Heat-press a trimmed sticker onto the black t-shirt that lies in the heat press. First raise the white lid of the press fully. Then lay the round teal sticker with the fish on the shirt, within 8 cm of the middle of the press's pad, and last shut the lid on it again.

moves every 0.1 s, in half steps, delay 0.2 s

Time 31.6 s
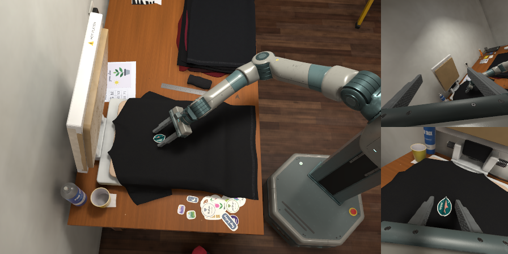C566 R472857392430567475466500594074e590803457 L614680276423507564561538569128e689752207

R485372475484522491500e457468484
R474368461480530491500e446478460
R470372451474534493500
R470374447470536497500
R473378445466536500500
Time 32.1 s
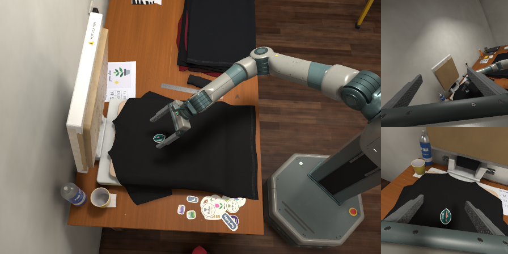C566 R470836389430568477477508597118e584797457 L614680276423507564561538569128e689752207

R476378447466534502500
R478380449464534504500
R478380451462532504500
R478380453460530504500
R476378457460526504500
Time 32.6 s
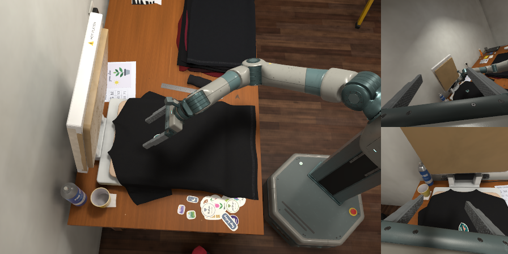C566 R464811379426564480502531595118e575798444 L614680276423507564561538569128e689752207

R476374463458526504500
R476372467458524502500
R477368475456524498500
R475364481456522496500
R475362489458520494500
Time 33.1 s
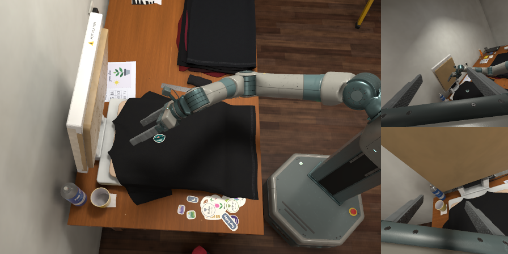C566 R458786370420557478519557580118e566797429 L614680276423507564561538569128e689752207

R476360495458520492500
R476362503457520488500e450410458
R476362511457520486500e452400462
R475364519459518484500e459390478
R475370523459518482500e463384478
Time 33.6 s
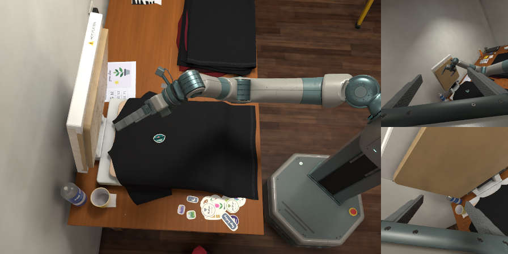C566 R453758367420554473533577555118e556785416 L614680276423507564561538569128e689752207

R471378529461520480500e469378483
R470386533463522478500e475374481
R468400534465522476500e481374475
R461416532467524476500e487372475 Le500502500
R451446522471526475500e493378472
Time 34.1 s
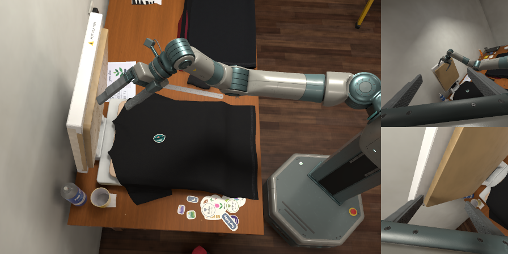C566 R446733372424557469551582525118e548760412 L614680276423507564561538569128e689752207

R438476511477526477500e498382466
R434510497485520485500e500412464
R433536485e500442458
R441546481498506498500
R453542480
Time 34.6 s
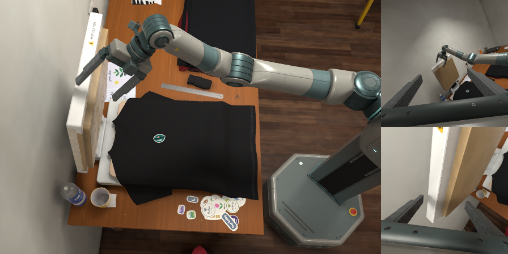C566 R435723376429564469567574500118e547735406 L614680276423507564561538569128e690752207

R471528485
hold
hold
hold
R506498500
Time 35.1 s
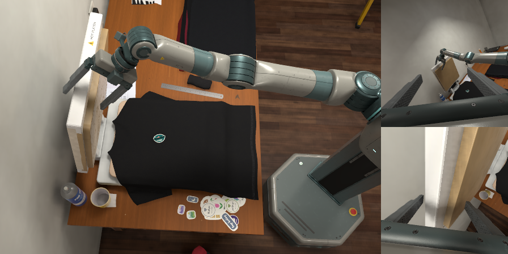C566 R425730373429564470568573497118e547729400 L614681276423507564561538569128e690752207

hold
R514498499498498500500
R532502499494494500500
R558506497488488501500
R584510498484484499500
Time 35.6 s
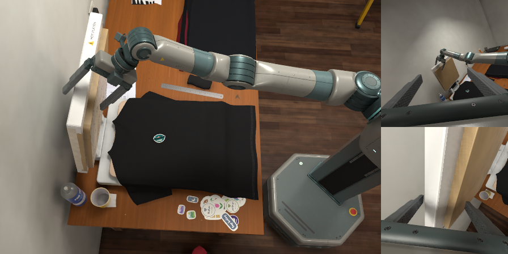C566 R425731373429564470568573497118e547730400 L614680276423507564561538569128e690752207

R610516497480478497500
R634526498478476497500
R642534497478476497500
R642538497480478495500e545596614
R634542498482480495500e549586600
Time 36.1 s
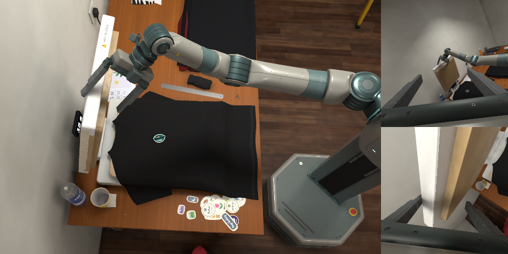C566 R441733372433560456568573497120e548750416 L613681276423507564561538569128e690752207

R628546496484482495500e543590566
R622550494484482497500e537610524
R622558494486484499500e540624506
R624568494486486499500e548628506
R624580494490488500500e560630507
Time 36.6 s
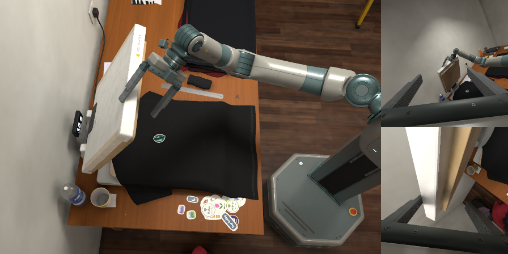C566 R467742371441553440569573497119e557770435 L614680276423507564561538569128e690752207

R618592497490488502500
R610602497492490504500
R598612497494490506500
R590618498496492508500
R584622496496494510500
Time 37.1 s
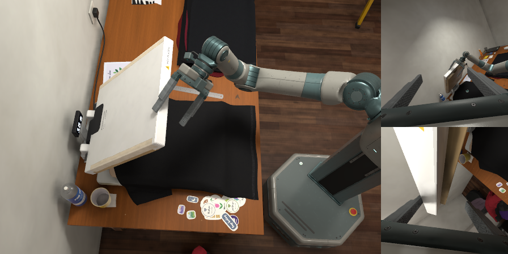C566 R491757370444545431566575496119e570798436 L614680276423507564561538569128e690752207

R580624496499496514500
R576624496499498516500
R568618497501498516500
R558606497501500514500
R540574498500500510500
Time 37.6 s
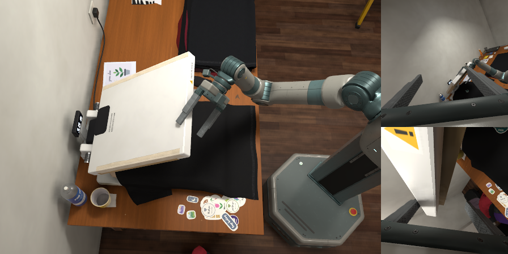C566 R508781370442538428558581497119e594825433 L614680276423507564561538569128e689752207

R522542499
R508516500
hold
hold
hold
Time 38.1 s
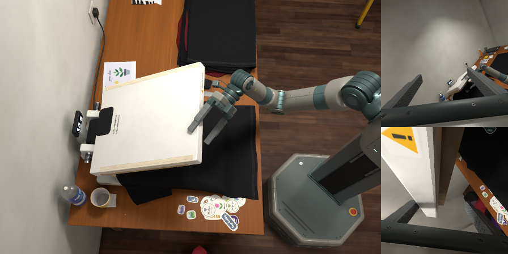C566 R516795369440534428551586497119e611836430 L614680276423507564561538569128e689752207

R516530499504502502460
R530562499506506506460
R544602496509510512460
R546622496511516516476
R542628498511520522500
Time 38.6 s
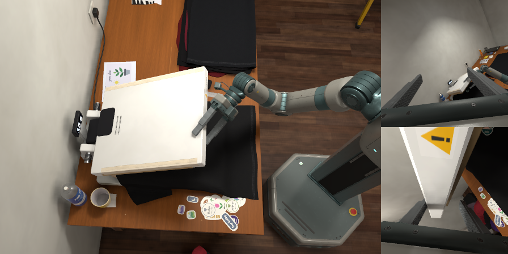C566 R518801369437534430549587498079e615839429 L614681276423507564561538569128e690752207

R540632498513524521500
R532622499513526521500
R526610499513526517500
R518592501511524516500
R514578501509522514500
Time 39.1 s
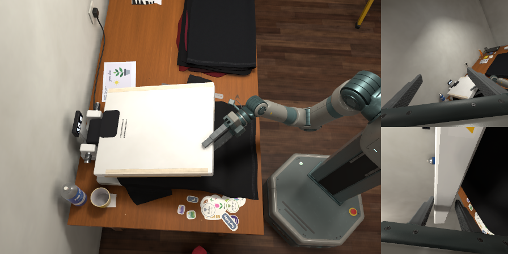C566 R526827369423528443536593498060e648850416 L614680276423507564561538569128e689752207

R510564502507518512500
R506552502505516512500
R506526500502512510500
R506514500502510508500
R506502498502508506500
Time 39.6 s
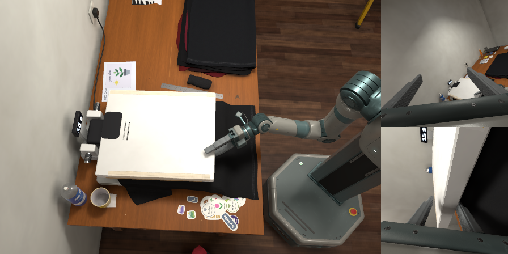C566 R527844369413524456527596499063e667851402 L613681276423507564561538569128e689752207

R506500498500506504507
R506496496500504504500
R506496496500504504500
R504498496500504504500
R504500496500504504500
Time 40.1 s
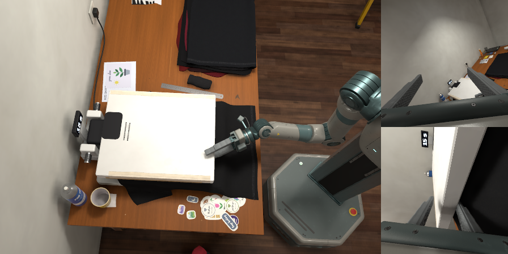C566 R528848369411521461523597500062e672850398 L614680276423507564561538569128e689752207

R502504498500506504500
R502508498500506504500
R502506498500504502510
hold
hold
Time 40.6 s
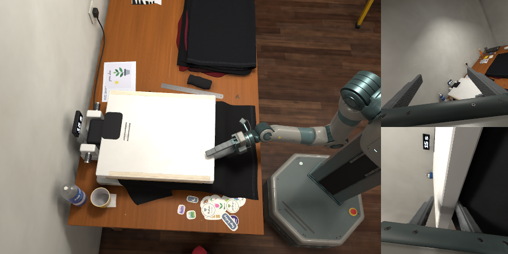C566 R528850368409519464521598499060e674850396 L614680276423507564561538569128e690752207

R500500504500500500490
L502498504
R500498502
hold
hold
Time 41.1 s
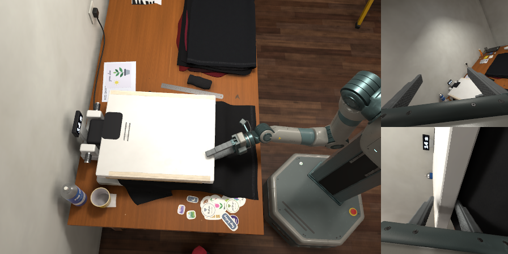C566 R528851369408519465521598500060e674850395 L614681276423507564561538569128e689752207

hold
hold
hold
R500500502
hold
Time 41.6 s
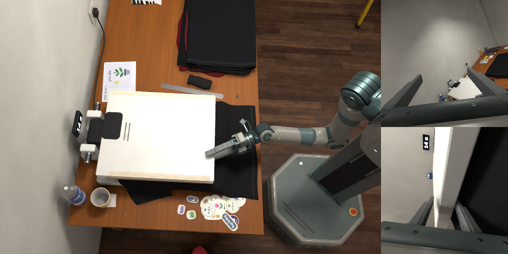C566 R528851368408519465521598500060e674850395 L614681276423507564561538569128e690752207

hold
R500500502
hold
hold
Re499500514
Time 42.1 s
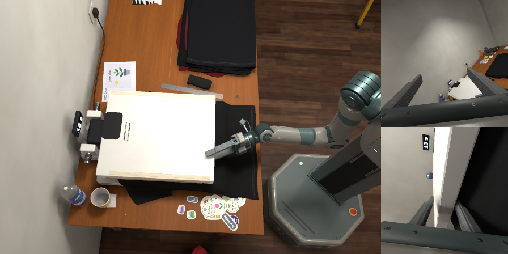C566 R528851368408519465521598500060e674850395 L614681276423507564561538569128e690752207

Re497500528
Re496500540
R510498504e504498542
R531494511498502504500e528492537
R557492517e556484531
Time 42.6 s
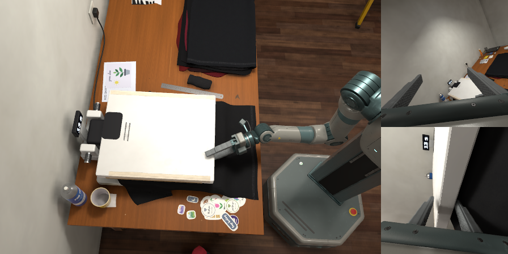C566 R528851369408519465521598500060e674850399 L614681276423507564561538569128e690752207

R581484524e580474538
R593470528e587466556
R593448530e583462564
R583434528e571462567
R569434523e557466555
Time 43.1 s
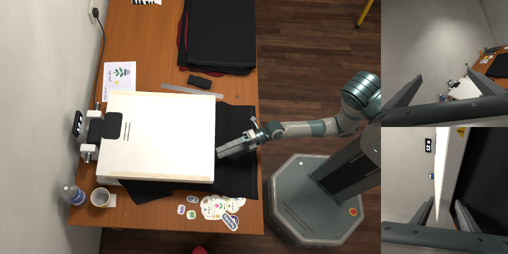C566 R541848373408518466519598499060e685846407 L614680276423507564561538569128e690752207

R551446518
R531468511
R514484505
hold
hold
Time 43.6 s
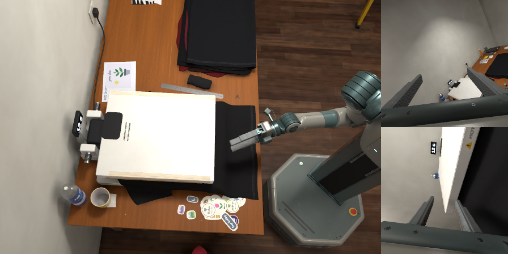C566 R553837376408518465519598499060e697840417 L614680276423507564561538569128e690752207

hold
hold
hold
hold
hold
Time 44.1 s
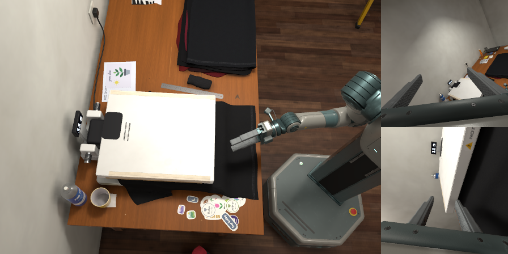C566 R553837376408517465519598499060e697839417 L614681276423507564561538569128e689752207

hold
hold
hold
hold
hold
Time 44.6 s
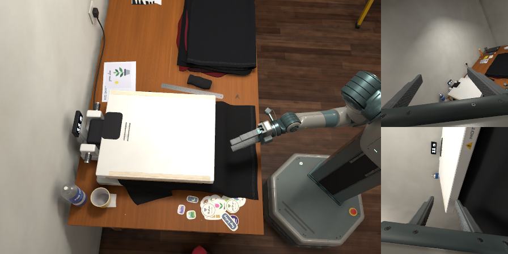C566 R553837376408517465519598499060e697839417 L614680276423507564561538569128e690752207

hold
hold
hold
hold
hold
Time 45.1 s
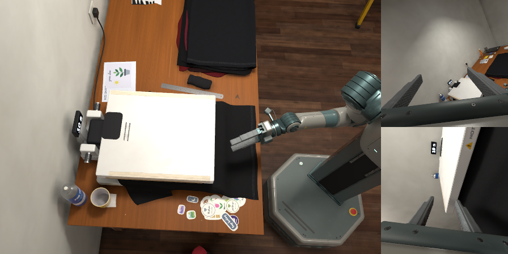C566 R553837376408517465519598499060e697839417 L614681276423507564561538569128e690752207

done
